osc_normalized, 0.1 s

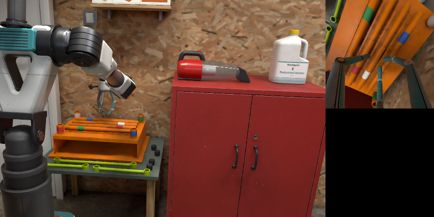R 730 -85 653, 0 0 -100, 100 0 0, 38, tips 0 -40 200, 16 9 200, -16 9 200. Base. Camera -821 -520 1154, 96 6 -28, 7 -100 3

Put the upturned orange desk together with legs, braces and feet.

[0.005, -0.019, -0.040, 0.002, 0.001, -0.014, 0.56, 0.000, 0.000, 0.000, 0.000, 0.000, 0.000, 0.000, 0.000, 0.000, 0.000, 0.000, 0.000]
